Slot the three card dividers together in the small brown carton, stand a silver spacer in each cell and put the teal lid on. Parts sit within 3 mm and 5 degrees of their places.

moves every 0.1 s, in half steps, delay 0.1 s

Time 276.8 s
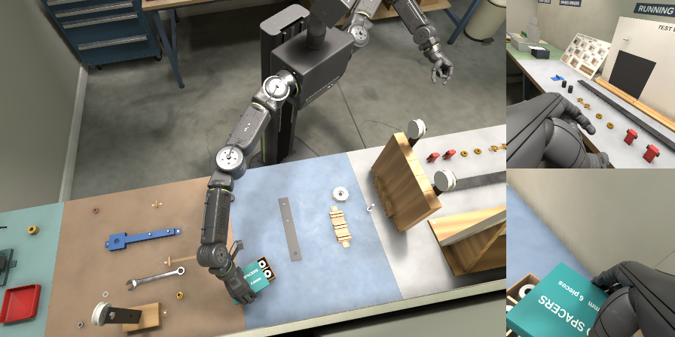C562 R482755277517598510550500413080t513485600i518584606m504581605r489580602l477581589e473705364 L681727464478558421404500527015t513480604i513441605m505464562r492466555l482467550e628679563

hold
hold
hold
R503496505
R507494511496500501500
R514492521492500499500
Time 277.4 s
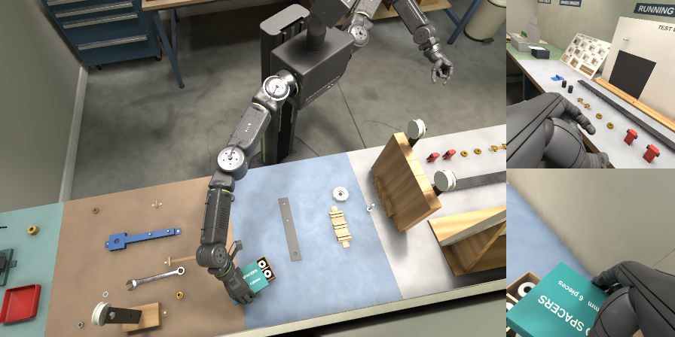C562 R482755277517598510550500413080t514485601i518584606m504581605r489580602l477581589e474705363 L681727464478558421404500527015t513480604i513441605m505464562r492466555l482467550e628679563

R521490532487502500500
R529490541486502498500
R534490544484502497500
R531498541486502498500
R525508533490500499500
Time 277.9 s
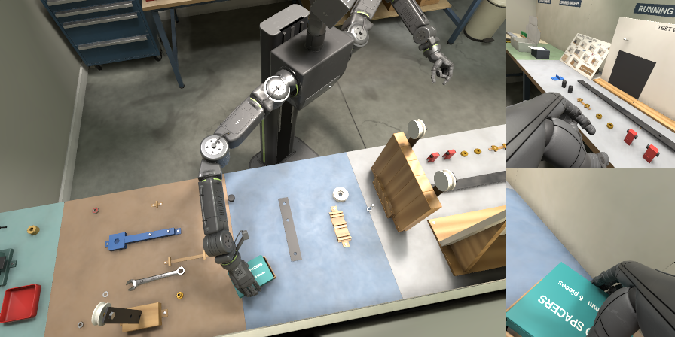C562 R487753282517599501549493413080t514485601i518584606m504581605r489580602l477581589e460702373 L681727464478558421404500527015t513480604i513441605m505464562r492466555l482467550e628679563

R516520522494500498500
R507528511496500499500
R503528505
R499522502
R500514500
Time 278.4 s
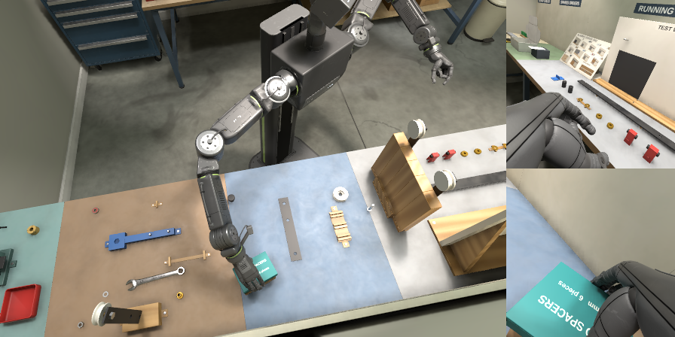C562 R490758285517598497549489413080t514485601i518584606m504581605r489580602l477581589e455700377 L681727464478558421404500527015t513480604i513441605m505464562r492466555l482467550e628679563

R499508497
R497504495
R495500494502500501500
R497500495504500499500
R497502495507500498500
